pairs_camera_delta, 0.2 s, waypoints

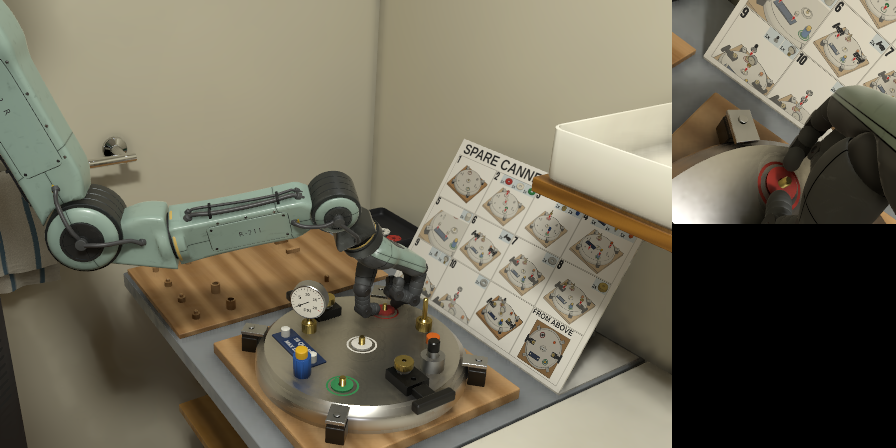R 84 146 1241, -3 91 41, 85 -20 50, 13, tips 23 33 129, 23 76 131, 8 54 76, -13 52 67. Base. Camera 696, 3 -91 -41

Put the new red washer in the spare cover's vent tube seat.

position x=+0 y=+1 z=+0 rotation rx=+0.1 ry=+0.0 rz=-0.2 grip=+1 thumb thumb_x=+0 thumb_y=-1 thumb_z=+0 index index_x=+0 index_y=+1 index_z=+0 middle middle_x=+0 middle_y=+0 middle_z=+0 ring ring_x=+0 ring_y=+0 ring_z=+1 | base forward=+0 left=+0 turn_left=-0.1
